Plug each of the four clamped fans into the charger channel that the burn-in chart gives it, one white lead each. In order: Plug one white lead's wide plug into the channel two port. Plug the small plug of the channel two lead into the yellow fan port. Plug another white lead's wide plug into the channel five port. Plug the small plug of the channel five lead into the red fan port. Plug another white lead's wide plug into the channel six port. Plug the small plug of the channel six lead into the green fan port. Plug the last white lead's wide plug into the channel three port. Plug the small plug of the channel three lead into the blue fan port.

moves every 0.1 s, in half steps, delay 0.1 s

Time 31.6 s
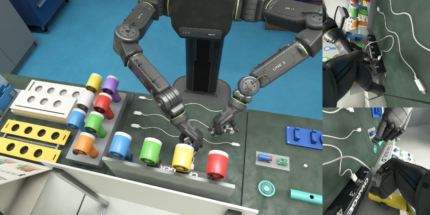C557 R503697328483577438597501474005t514524592i516545592m506538553r492536547l482535543e450650422 L535702344510577437599500515027t513488591i513433591m505463562r492466556l482467550e613634406

L500498503
hold
Rt500516488i505478479
Rt499511492i504481484m500500499r500501499l500500499
Rt498505494i503484488
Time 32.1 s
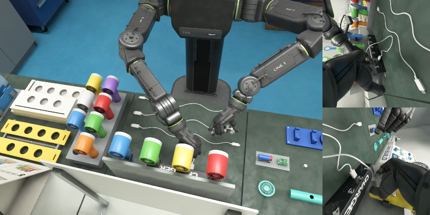C557 R502699324484576438597500475005t514524592i516545592m506538553r492536547l482535543e452655421 L535702344510577437599500515027t513488591i513433591m505463562r492466556l482467550e614636406

hold
hold
hold
hold
hold
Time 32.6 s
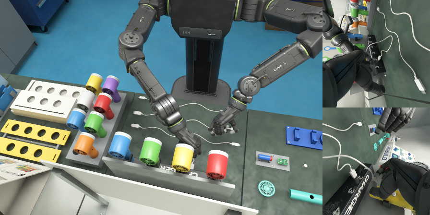C557 R502699324484576438597500475005t513524592i516544592m506538552r492537546l482535542e452655421 L535702344510577437599500515027t513488591i513433591m505463562r492466556l482467550e614636406

hold
R498500504
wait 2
R494496495497498502500 L497498502
R489494486495496506500
R488494481495496506500
R491496484
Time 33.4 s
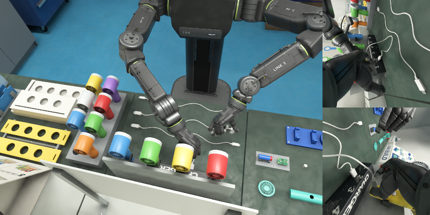C557 R501699323483576437597501476005t513524592i516544592m506538552r492537546l482535542e453656420 L534702344510577437599500515027t513488591i513433591m505463562r492466556l482467550e613636406

R493496490t500506496m500499501r500499501l500500501
R492498493t500509495i504483486
R491500494t500511493i504481483
R488502494t500514492i505479481
R486502495t501517490i506478479
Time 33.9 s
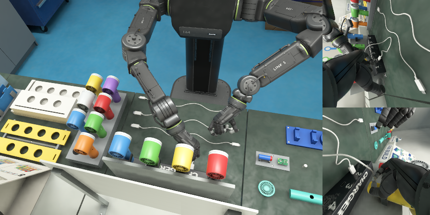C557 R500698321483575436597503477005t514524592i516544592m506537553r492536547l481535543e455657420 L534702345510577436599500515027t513488591i513433591m505463562r492466556l482467550e613636406

R485502496t501519488i506477476
R488500494501500504500t501520487i506476476 L498500501
R490500493500500507500
R493500490501500512500
R492502489501502512500
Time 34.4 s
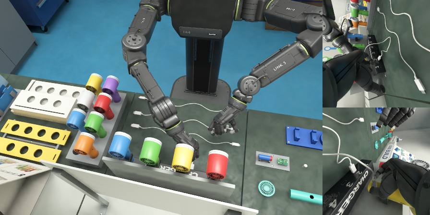C557 R499699320482574436597504478004t514524592i516545592m506537553r492536547l481535543e455657420 L535702345510577437599500515027t513488591i513433591m505463562r492466556l482467550e613636406

R492502486501502512500
R491504484503502510500
R488504484
R489506486
hold
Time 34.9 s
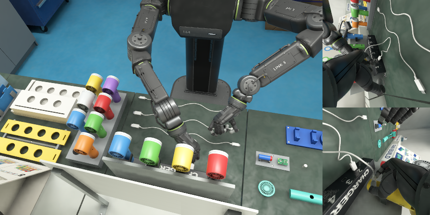C557 R499699319476574437597512477004t516525592i516545591m506537553r492536547l481535543e461657419 L535702345509577437599500515027t513488591i513433591m505463562r492466556l482467550e613636406

Rt501521486i506476480
hold
hold
R492502496t499512494i502486492
R496502501t498500500i500499500
